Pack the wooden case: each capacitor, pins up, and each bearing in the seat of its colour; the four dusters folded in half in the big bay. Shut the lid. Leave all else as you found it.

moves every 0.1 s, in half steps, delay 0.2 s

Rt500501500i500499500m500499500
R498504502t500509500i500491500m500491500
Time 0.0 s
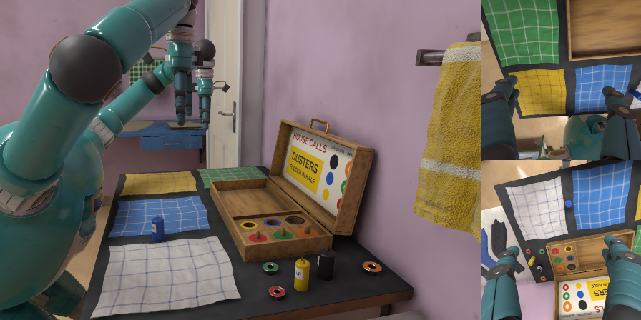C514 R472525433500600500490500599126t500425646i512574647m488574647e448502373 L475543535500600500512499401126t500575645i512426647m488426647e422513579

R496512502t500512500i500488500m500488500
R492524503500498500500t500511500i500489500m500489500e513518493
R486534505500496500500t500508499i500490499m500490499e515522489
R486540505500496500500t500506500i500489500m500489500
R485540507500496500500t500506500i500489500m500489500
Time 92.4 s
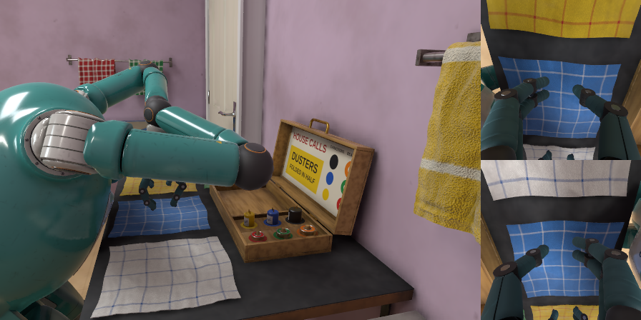C514 R453586456500600500403500476036t500473645i512526646m488525646e508548410 L442586503500600500597500523036t500527646i512474647m488474647e419505569

hold
R500502500 L500502500
R500506500e495526502 L500506500
R500512500e488556508 L500512500
R497518501e480578511 L500518500
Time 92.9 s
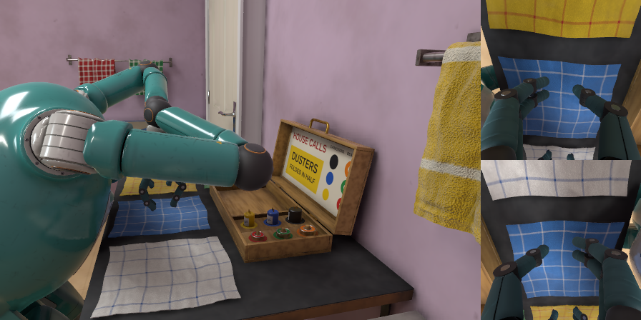C514 R453587456500600500403500476036t500473645i512526646m488525646e508550410 L442587503500600500597500523036t500527646i512474647m488474647e419505570

R497520501e477570507 L500520500
R498520499e486542498 L500520500
R500522500500502500500e492524494 L498522499
R500522500e494520493 L498522499
R498522499e494518493 L500520500
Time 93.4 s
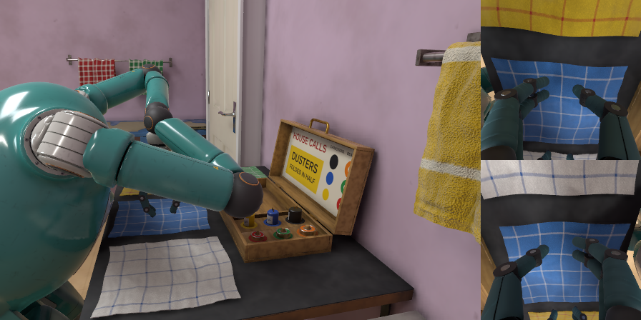C514 R453592456500600500403500477036t500473645i512526646m488525646e503564411 L442592503500600500597500523036t500527646i512474647m488474647e421508569

R498522499e492518492 L500520500
R497522501e492518492 L500520500
R498522499e492518492 L500520500
R496520498e492518492 L500520500
R498516499e493516495 L500518500
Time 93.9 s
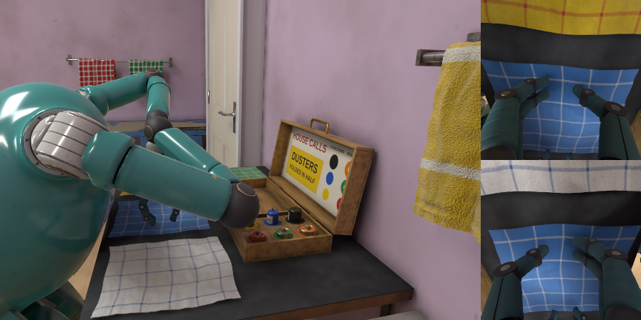C514 R452598456500600500403500477036t500473645i512526646m488525646e501570409 L442598503500600501597500523036t500527646i512474647m488474647e423512569

R498514499500498500500e493512495 L500512500
R498510499 L500508500
L500506500
R500502500
L500504500499500502500
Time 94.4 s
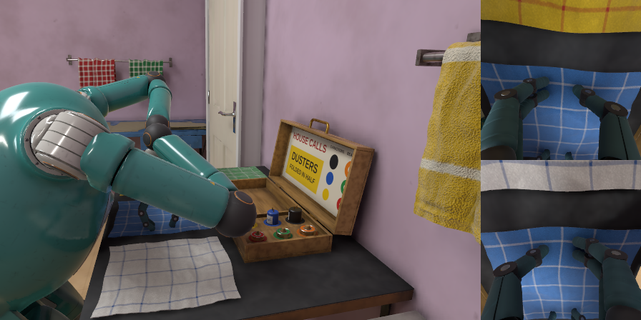C514 R452601456500600500403500476036t500473645i512526646m488525646e500572408 L442601503500600501597499523036t500527646i512474646m488474647e424514569

hold
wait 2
R500502500
R500504500i500501501e505490498
R500504500e506488496 Lt500501500
hold
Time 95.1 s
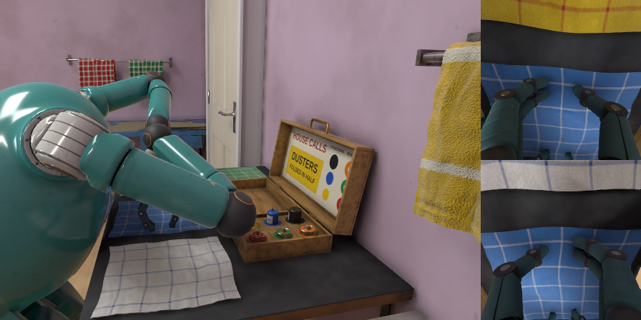C514 R452601456500600500403500477036t500473645i512525646m488526646e501571408 L442601503500600501597500523036t500527645i512474646m488474647e424514569

hold
Rm500501501
Rt500504500i500497500m500497500 Lt500496500i500504500m500504500
Rt500505500i500496500m500496500 Li500505500m500505500
Rm500495500 Lt500495500
Rt500505500i500495500 Lt500499500i500505500m500505500
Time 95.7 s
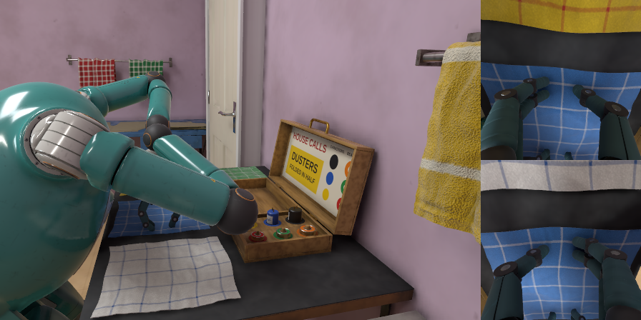C514 R452601456500600500403500476033t500474646i512525646m488525646e501571407 L442601503500600501597500523034t500527646i512476647m488476647e424514569

Rt500505500m500495500 Li500505500m500505500
Rt500505500i500495500m500495500 Li500505500m500505500
Rt500506500i500495500m500494500 Li500505500m500506500
Rt500506500i500494500 Lt500499500i500505500m500506500
Rt500506500m500498500 Li500505500m500502500
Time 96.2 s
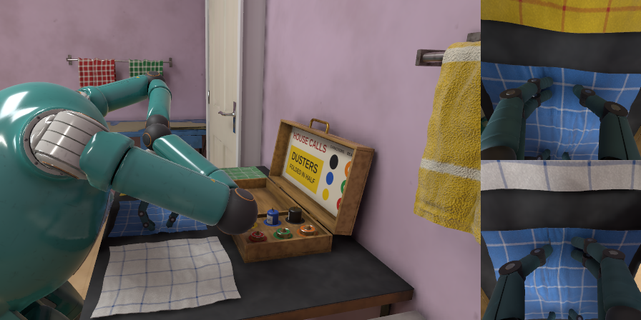C514 R451601456499600500403499476026t500480646i512523647m488523647e501571407 L442600503500600500597500523030t500527646i512481647m488479647e424514569

Rt500506499i500498499m500499499 Li500506500m500501499
Rt500506499 Li500506500
Rt500506499 Li500506500
Rt500505500i500499500 Lt500494498i500505498m500505498
Rt500504500m500499500 Lt500483494i500513494m500513496
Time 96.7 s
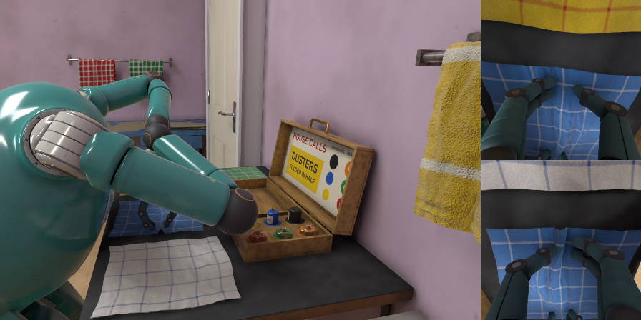C514 R452601456499600500403499476017t500489645i512524647m488523647e501571407 L442600503500600500597500523027t500527646i512486647m488481647e424514569

Rt500504500 Lt500474490i500520491m500520493
Rt500505500i500499500 Lt500476490i500519491m500519493
Rt500505500i500499500m500499500 Lt500484493i500514494m500514494
Rt500505500 Lt500508507i500495506m500494506
Rt500506497i500494499m500494499 Lt500508507i500495505m500494506
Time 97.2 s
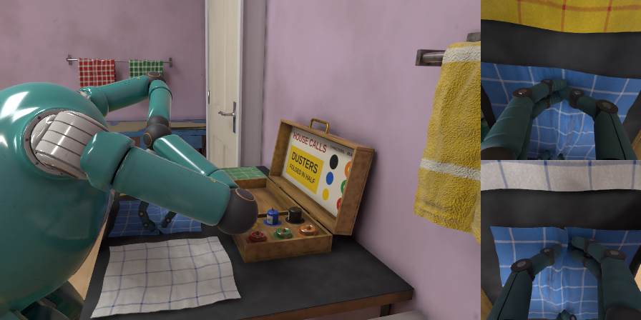C514 R452601456499600500403499476013t500494646i512525647m488523647e501571407 L442601503500600500597500523000t500505639i512501641m488499641e424514569

Rt500516491i500485496m500485496 Lt500506506i500496504m500496505
Rt500523484i500477492m500479492 Lt500500502i500501502m500501502
Rt500520486i500478492m500481492 Lt500497501m500503501
Rt500514491m500485494 Lt500496501m500504501
R500500500t500514491i500491497 L500500500t500495500m500504500
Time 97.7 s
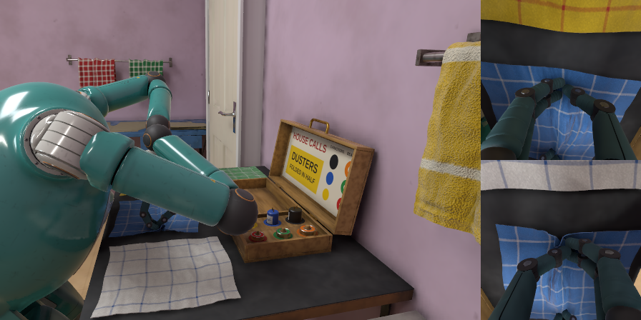C514 R452602456500600500403500477000t500507639i512510642m488514644e501571407 L442601503500600500597500523000t500511646i512499646m488496647e424514569

Lt500494500
Rt500515491i500491497m500484494 L502502501t500493499
Rt500515490i500490496 Li500502499
Rm500483493 Lt500487493i500510495m500511495
Rt500516489m500482493 Lt500478486i500518490m500518490
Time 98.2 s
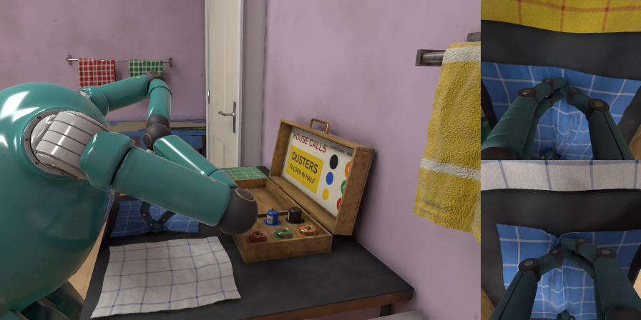C514 R452601456500600500403500477000t500508640i512509643m488514645e501571407 L442600503500600500597500523000t500506647i512498647m488498647e424514569

Ri500489496 Lt500474482i500522487m500522487
Lt500476484
Ri500489495
Rm500481492 Li500519489m500518489
Ri500489495 Lt500480487i500516490m500515491
R500500500e505488498 L500498500t500497495i500499497m500499497
R500496500e506488501 L500494500t500517501i500483501m500479502
R500494500e498504504 L500492500t500526502i500478501m500474502
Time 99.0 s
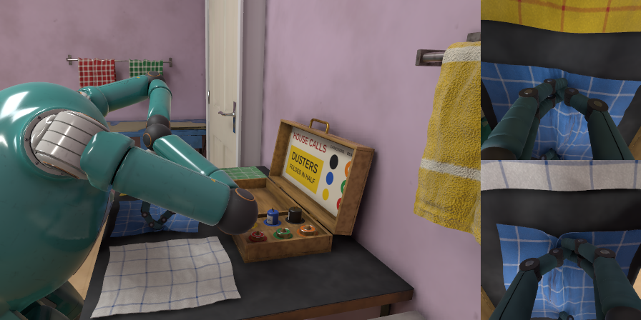C514 R452601456500600500403500476000t500508641i512508643m488514645e501569408 L442601503500600500597500523000t500502644i512502645m488502645e424514569

R500490500e493514506 L500490500m500478502
R500488500t500515489i500489495 L500488500t500515501i500482501m500484500
R500490500m500487494 L500490500t500506500
R500490500 L500490500
R500490500 L500490500
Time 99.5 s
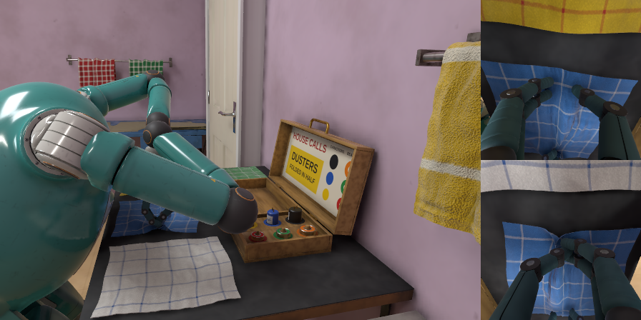C514 R452599456500600500403500477000t500509640i512507643m488508644e501570409 L442598503500600500597500523035t500528645i512477647m488476646e423512569

R501490503 L500490500
R501490503 L500490500
R500492500 L500492500
R500494500 L500494500
R500496500 L500496500
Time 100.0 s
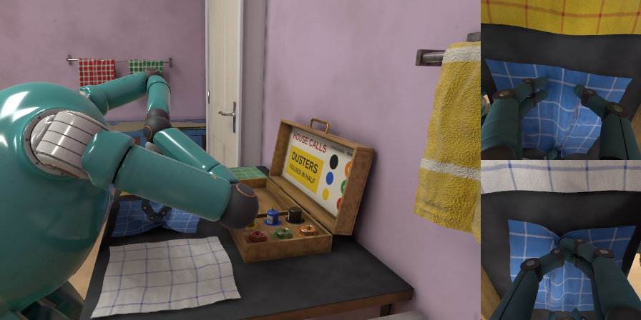C514 R452596457500600500403500477000t500509640i512507643m488508644e502568410 L442595503500600500597500523040t500529645i512472647m488472646e422511569

hold
R500498500
hold
hold
hold
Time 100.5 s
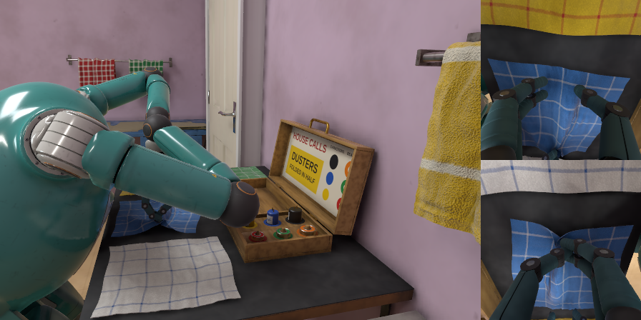C514 R452595457500600500403500477000t500509640i512507643m488508644e502568411 L442594503500600500597500523040t500529645i512472647m488472646e422510569

hold
Lt500503500i500496500m500496500
L501504498t500512500i500488500m500488500
L501508498
L501510498
L500510496
L500510496
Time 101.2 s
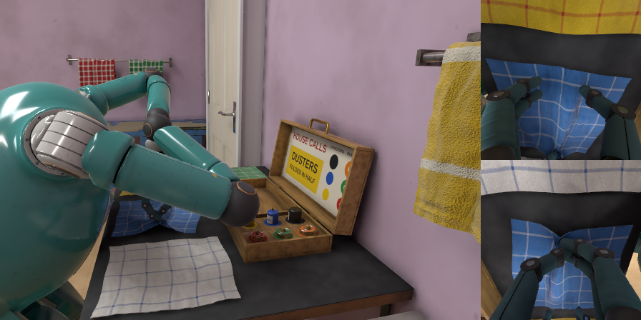C514 R452595457500600500403500477000t500509640i512507643m488508644e502568411 L442596502500600500597500523062t500540645i512461647m488462646e423511569

L501512498
L501512498
L502510496
L502510496
L499508497
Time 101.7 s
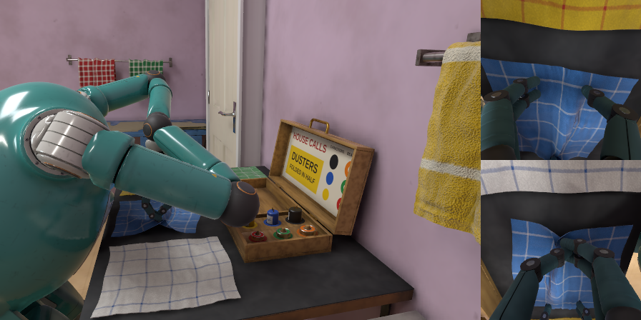C514 R452595457500600500403500477000t500509640i512507643m488508644e502568411 L443599501500600500597500523064t500541645i512460647m488461646e425513568

L499508497
hold
L500504500
hold
hold
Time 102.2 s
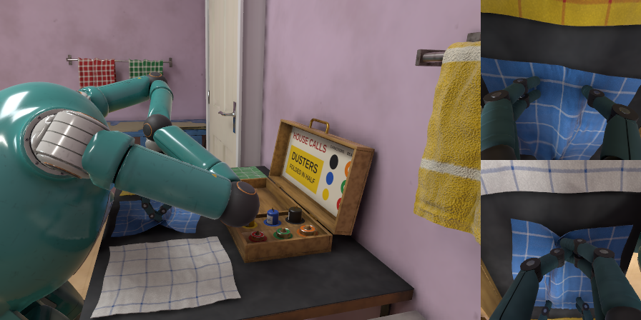C514 R452595457500600500403500477000t500509640i512507643m488508644e502568411 L443601501500600500597500523064t500541645i512460647m488461646e426515568

Lt500496500i500504500m500504500
Lt500488500i500512500m500512500
hold
Lt500488500i500512500m500512500
L500502500t500495499i500504499m500503500
Lt500484496i500512497m500511498
Lt500474491i500520494m500518494
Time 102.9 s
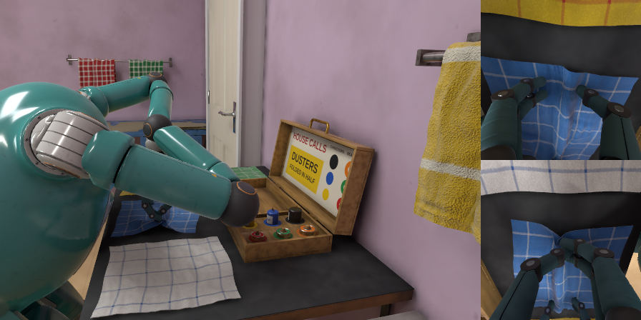C514 R452595456500600500403500477000t500509640i512507643m488508644e502568411 L443600501500600500597500523041t500531646i512471647m488474646e426515568

Lt500473489i500521493m500521493
Lt500483494i500515496m500515496
Lt500516507i500490505m500489505
Lt500519509m500484506
Lt500518507
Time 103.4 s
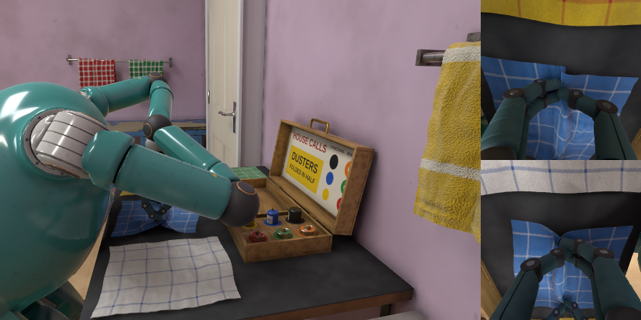C514 R452595456500600500403500477000t500509640i512507643m488508644e502568411 L443601501500600500597500523000t500506638i512491642m488491642e426515568

hold
Li500495501
Lt500503501m500498501
Lt500497501i500503501m500503501
L500500500t500496500i500504500m500504500
L500498500t500495500i500505500m500505500
